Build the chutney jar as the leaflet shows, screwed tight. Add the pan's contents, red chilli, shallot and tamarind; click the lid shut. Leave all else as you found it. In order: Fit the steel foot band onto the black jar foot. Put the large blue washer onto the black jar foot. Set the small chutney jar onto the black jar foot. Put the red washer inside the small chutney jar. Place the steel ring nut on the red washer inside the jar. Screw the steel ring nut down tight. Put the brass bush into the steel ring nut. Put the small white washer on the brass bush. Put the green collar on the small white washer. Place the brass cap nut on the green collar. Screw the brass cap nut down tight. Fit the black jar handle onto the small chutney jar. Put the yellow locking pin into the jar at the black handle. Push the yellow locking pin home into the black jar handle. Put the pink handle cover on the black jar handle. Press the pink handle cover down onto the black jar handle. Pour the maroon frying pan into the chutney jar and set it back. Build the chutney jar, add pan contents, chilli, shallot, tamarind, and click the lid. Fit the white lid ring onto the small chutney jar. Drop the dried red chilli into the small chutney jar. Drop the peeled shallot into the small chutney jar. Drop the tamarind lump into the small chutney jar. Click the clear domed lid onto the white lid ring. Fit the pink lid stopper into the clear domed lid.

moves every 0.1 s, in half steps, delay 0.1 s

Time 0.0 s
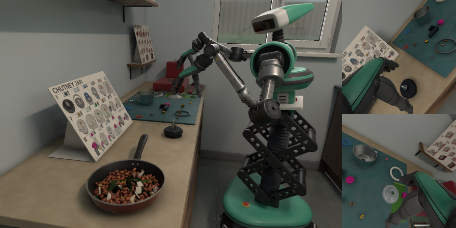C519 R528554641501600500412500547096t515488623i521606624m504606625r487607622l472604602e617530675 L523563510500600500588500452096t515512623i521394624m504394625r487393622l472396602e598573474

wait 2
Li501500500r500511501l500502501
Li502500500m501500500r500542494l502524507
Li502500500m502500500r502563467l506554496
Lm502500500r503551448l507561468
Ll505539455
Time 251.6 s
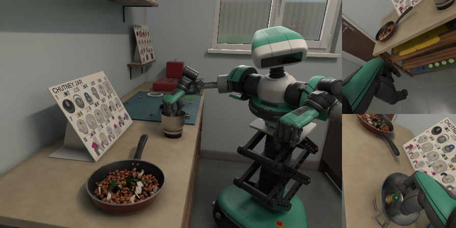C519 R506592501502600499418501442007t515531624i516560625m507546563r490543556l478541551e530574597 L599584426500600500598500517022t515479624i515427626m506457574r490460566l479461559e692583425

Rt500502500i500498500
Rt500499500i500501500
Rt500499500i500501500
Rt500498500i500502500
Rt500498500i499503500
hold
R502498500m500500502r500499501l500499501
Rt500501500i500501500m500498506r500500503l500499504
Rm500499504r500499504l500499503
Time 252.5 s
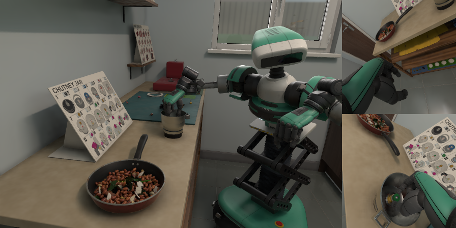C519 R506593501502600499418501442012t515528624i515564626m507546563r490543556l478541551e530574597 L599584426500600500598500517022t515479624i515427626m506457574r490460566l479461559e692583425

R500496500m499499507r500497505l501499506
R500482500m499501504r500498506l501499504
R500468500m500501504r500500504l501499504
R500456500m500500502r500501503l500500502
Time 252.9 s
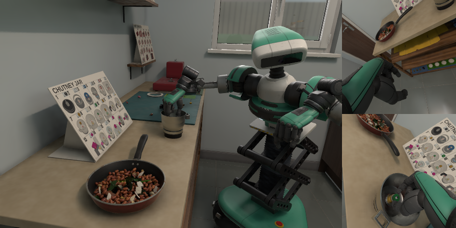C519 R506591501502600499418501442010t515529624i515565626m506544570r490540562l479539557e530574596 L599584426500600500598500517022t515479624i515427626m506457574r490460566l479461559e692583425

R500452500m500500502r500500502
R502452500
R500458500m500500502
R500474502
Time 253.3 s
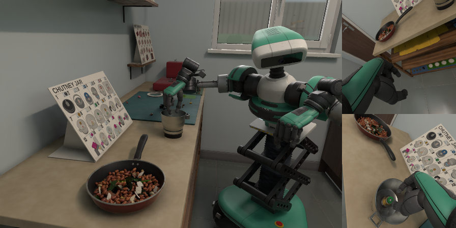C519 R506582501502600499418501442011t515529624i515565626m506544573r490541566l478539559e529571593 L599584426500600500598500517022t515479624i515427626m506457574r490460566l479461559e692583425

hold
R500500500
hold
R500496504t500497500i500502500
R498478524500506500500t500494500i500506500
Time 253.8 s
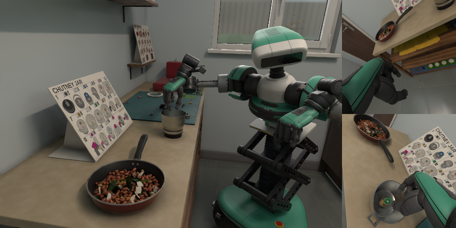C519 R506578501502600499418501442010t515529624i515565626m506544574r490541566l478539559e529569592 L599584426500600500598500517022t515479624i515427626m506457574r490460566l479461559e692583425

R492464551500512500500
R487474583500516502500
R485490608502518502500
R482498620502520500500e539486603
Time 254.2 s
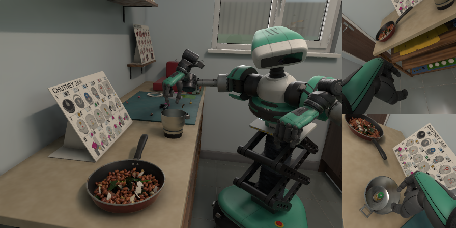C519 R505574511501600498414500448019t515523624i515571626m506544574r490541566l478539559e530568599 L599584426500600501598500517022t515479624i515427626m506457574r490460566l479461559e692583425

R482500622500520498500
R482500622502520500500
R482504620502520500500
R481516616502520500500
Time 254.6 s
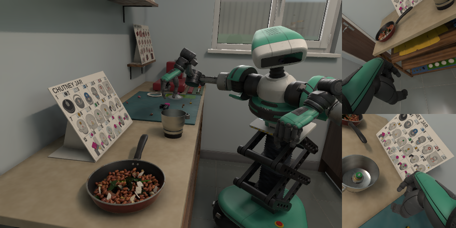C519 R500574537501600499408500462019t515523624i515571626m506544574r490541566l478539559e540564621 L599584426500600501598500517022t515479624i515427626m506457574r490460566l479461559e692583425

R483532612500520500500
R484552604500520500500
R485570591500520500500e589460555
R486584579502520500500e571474538
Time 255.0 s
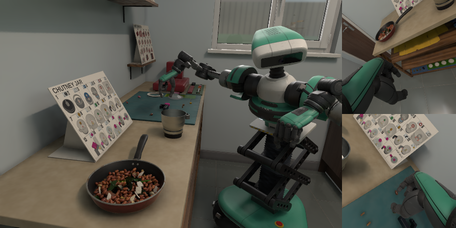C519 R496580561500600499403500475019t515523624i515571626m506544574r490541566l478539559e560555640 L599584426500600501598500517022t515479624i515427626m506457574r490460566l479461559e692583425

R489586567502520500500e554478524
R492570551500516500500
R495550535500510500500
R497524518
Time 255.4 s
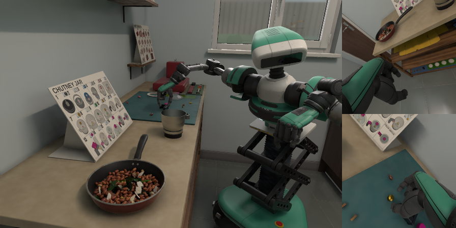C519 R494597575500600500401500489019t515523624i515571626m506544574r490541566l478539559e572550646 L599584426500600500598500517022t515479624i515427626m506457574r490460566l479461559e692583425

hold
hold
hold
R500500498
R498504496
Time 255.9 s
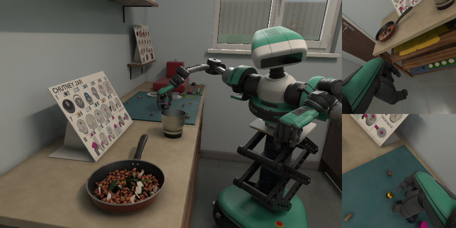C519 R494600577500600500400500490019t515523624i515571626m506544574r490541566l478539559e573549646 L599584426500600500598500517022t515479624i515427626m506457574r490460566l479461559e692583425

R497506492
R497506490500502500500
R495506492
R496506494
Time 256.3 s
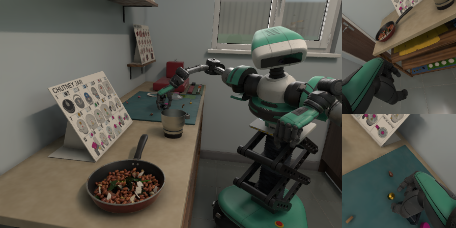C519 R493602576500600500400500491019t515523624i515571626m506544574r490541566l478539559e572550646 L599584426500600500598500517022t515479624i515427626m506457574r490460566l479461559e692583425

R498508494
R500510494
R500510496
R500510500
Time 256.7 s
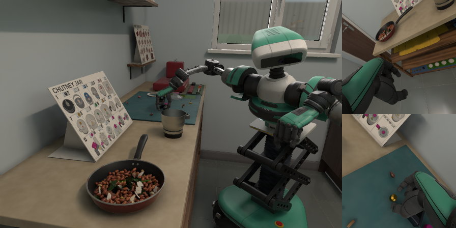C519 R492603575500600500400500491019t515523624i515571626m506544574r490541566l478539559e570550645 L599584426500600500598500517022t515479624i515427626m506457574r490460566l479461559e692583425

R500510502
R500510502
R500510500
hold
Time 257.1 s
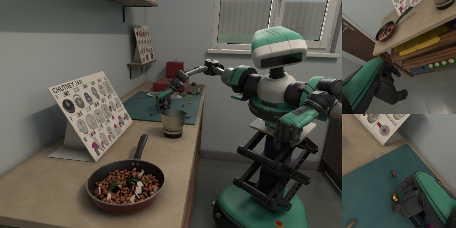C519 R492606575500600500400500491019t515523624i515571626m506544574r490541566l478539559e570550645 L599584426500600500598500517022t515479624i515427626m506457574r490460566l479461559e692583425

R500504500
R500500500
Ri500500499
hold
hold
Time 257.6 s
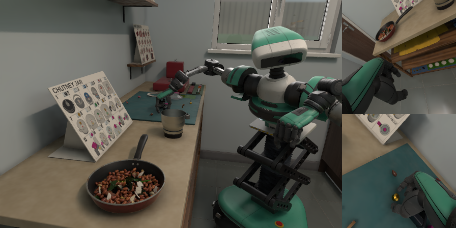C519 R492606575500600500400500491019t515523624i515571625m506544574r490541566l478539559e570550645 L599584426500600500598500517022t515479624i515427626m506457574r490460566l479461559e692583425

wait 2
Rt500505500i500497501
hold
Rt500505500i500496500
Rt500505500i500494500
Rt500504500i500494500
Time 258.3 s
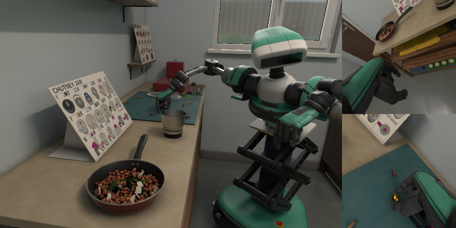C519 R492606575500600500400500491013t515528624i515568626m506544574r490541566l478539559e570550645 L599584426500600500598500517022t515479624i515427626m506457574r490460566l479461559e692583425

Rt500504500i500495500
Rt500504500i500493500
Rt500505500i500495500
Rt500503499i500495499
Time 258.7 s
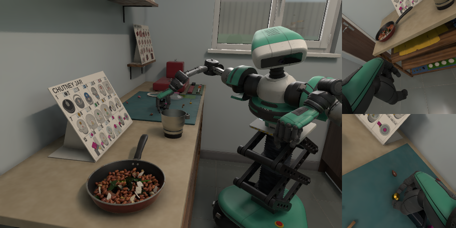C519 R492606575500600500400500491007t515532625i515563626m506544574r490541566l478539559e570550645 L599584426500600500598500517022t515479624i515427626m506457574r490460566l479461559e692583425

Rt501507498i502491497m500499498r500500498l501500498
Rt501511496i502487495m500500497r500500497
Rt501512496i502489496l501500497
Rt501514496i502488496m500500497r500500497
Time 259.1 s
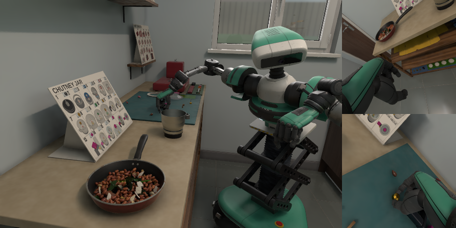C519 R492606575500600500400500491005t515532625i516561626m506544573r490541564l479539558e570550645 L599584426500600500598500517022t515479624i515427626m506457574r490460566l479461559e692583425

Rm500500497r500500497l500500498
Rt501513497m500500497l500500498
Rm500500497r500500497l500500498
hold
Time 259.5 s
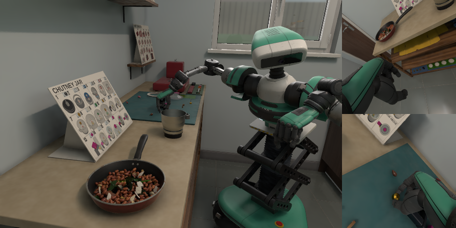C519 R492606575500600500400500491005t515532624i516561625m506544569r490540561l479539555e570550645 L599584426500600500598500517022t515479624i515427626m506457574r490460566l479461559e692583425

R502492498t502513496m500500497r500501497l500501498
R502474496
R505458490500490502500t502511496i501490497m500500497l500501498
R512446477500472502500t501507498i500493499r499501499
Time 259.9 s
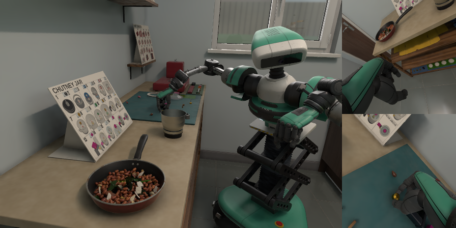C519 R492604574500600500400500491005t515532625i516561625m507544566r490541558l479540553e569550645 L599584426500600500598500517022t515479624i515427626m506457574r490460566l479461559e692583425

R517440466500456500500i500495499m500500499l500501500
R519436460500446498500i501494498m500500501r500501501l500500501
R521434456500442498500t501508498i501492497
R522434452500442500500t501509497i501491497
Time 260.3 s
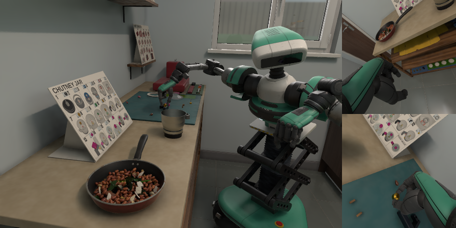C519 R496592568500600501407500464005t515532624i515562626m507544564r490542557l478541552e570551645 L599584426500600500598500517022t515479624i515427626m506457574r490460566l479461559e692583425

R524440448498444500500t501510497i501490497r500500499l501500499
R526446444498444500500t502512497i502489497m500501499
R527456440500442500500i502488497m500501498r499501498l500501499
R531466433500442500500t502513496i502488496l500501499
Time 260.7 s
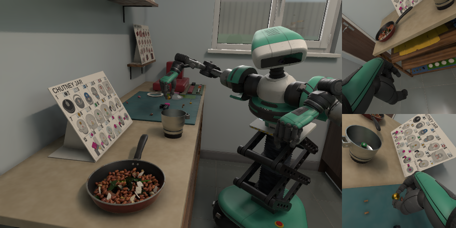C519 R501579557499600500430500429005t515533624i515561626m507544565r490542557l479541552e563554642 L599584426500600500598500517022t515479624i515427626m506457574r490460566l479461559e692583425

R532476429500442500500t501511497i502489497
R532486427500444500500t501507498i501493498
R532492425500444500500t500506498i500494498m500499501r500499501l501499501
R532496425500444498500i500494498m500499502r500499502l501499502e441526437
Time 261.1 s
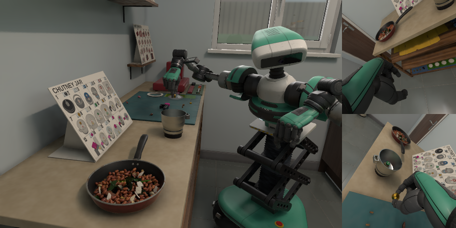C519 R507574542499600500465500406005t516533624i516561626m507545563r489543556l478542551e550560633 L599584426500600500598500517022t515479624i515427626m506457574r490460566l479461559e692583425

R534498425500442498500m500499503
R534500425500442500500t501508498i501493498r500500502
R534500425500444500500t501509498i501492498r500500501
R532500425500444500500t501510498i501491498m500500499r500500499
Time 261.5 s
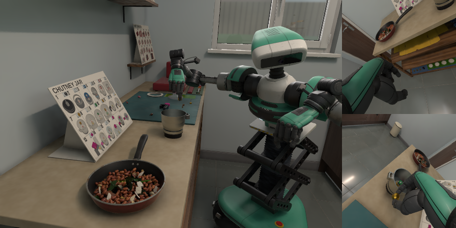C519 R515574526500600500507500400005t515532624i515561626m507544566r490542558l479541553e538566617 L599584426500600500598500517022t515479624i515427626m506457574r490460566l479461559e692583425

R534500425500444500500t501511497i501489497m500501498r500501498l500501499
R534500425500444500500t501511497i502488497l500501498
R532498425500444500500t501512496i502487496m500501498r500501498
R532498425500444500500e484492399
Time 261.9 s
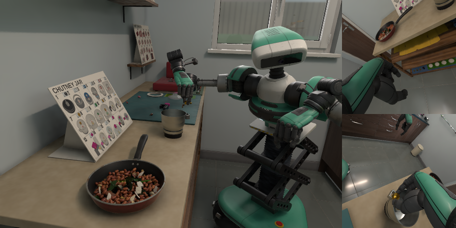C519 R522574510500600500547500412005t515533624i515561626m507545564r490543557l478542552e530569597 L599584426500600500598500517022t515479624i515427626m506457574r490460566l479461559e692583425

R534500425500444500500
R534498425498444502500
R532498429498446500500
R531498433500450500500
